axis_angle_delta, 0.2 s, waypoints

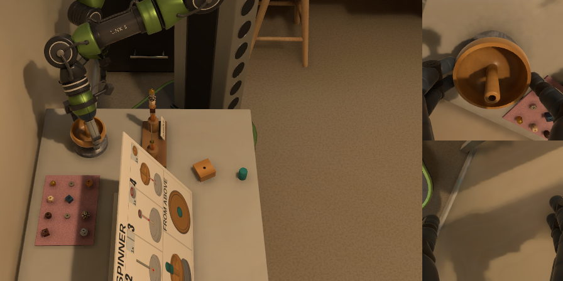R 288 -173 661, 49 0 -87, 86 -15 49, 126, tips 0 -75 146, 12 74 147, -12 74 147. L 476 99 842, 0 0 -100, 28 96 0, 82, tips 0 49 145, 12 -49 147, -12 -50 146. Base. Camera 900 814 1961, -46 -34 -82, -67 74 6

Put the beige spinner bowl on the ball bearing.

right position: 0.0 0.0 0.0; rotation: -0.05 -1.00 0.05 0.1; thumb: 0.0 0.0 0.0; index: 0.0 0.0 0.0; middle: 0.0 0.0 0.0
left position: 0.1 0.0 -0.1; rotation: -0.46 -0.77 0.43 0.1; gripper: 6.7; thumb: 0.0 -0.6 0.0; index: 0.0 0.5 0.0; middle: 0.0 0.5 0.0
base: 0.0 0.0 0.0
